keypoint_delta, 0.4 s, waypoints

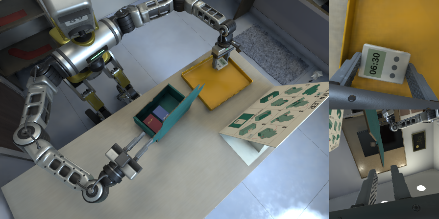R -33 603 144, 66 0 75, -75 0 66, 24. L 343 836 624, 14 97 -20, -83 0 -56, 74. Base. Camera 854, 4 92 38, 100 -5 0

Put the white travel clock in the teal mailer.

R500500500 L500484500506500504494500496 B500500500
